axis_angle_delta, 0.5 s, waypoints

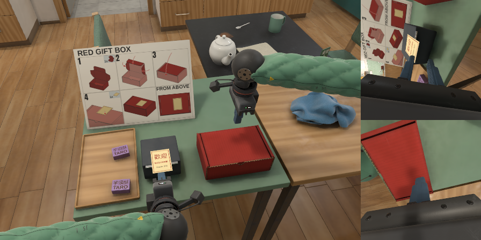R 848 -106 940, 3 0 -100, 100 -8 3, 0. L 704 168 883, 88 -5 -47, -47 2 -88, 30. Base. Camera 267 191 1566, 70 -13 -71, -20 -98 -2

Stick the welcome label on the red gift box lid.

right position: 0.0 0.0 0.0
left position: 4.5 -0.4 0.0; rotation: 0.55 -0.81 0.21 0.4
base: 0.0 0.0 0.0
